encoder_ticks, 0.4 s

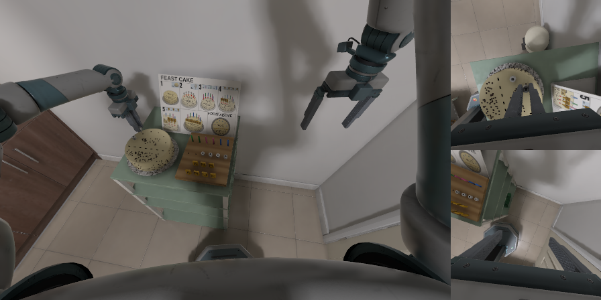R joints 141 -16 145 122 -129 -44 -63, 491 -347 333, -1 0 -100, 0 -100 0, 128. L joints 84 43 -100 71 90 -76 106, 712 382 132, 0 0 -100, 98 -22 0, 17. Torso joints 858. Base. Camera 130 -2 713, 59 -4 -81, -6 -100 0
3655,1864,3693,3431,581,1546,1330,128,3009,2536,914,2856,3076,1187,3253,17,858,0,0,2048

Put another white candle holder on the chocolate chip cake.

3655,1864,3693,3431,581,1546,1330,128,3000,2533,914,2851,3072,1194,3251,0,858,0,0,2048
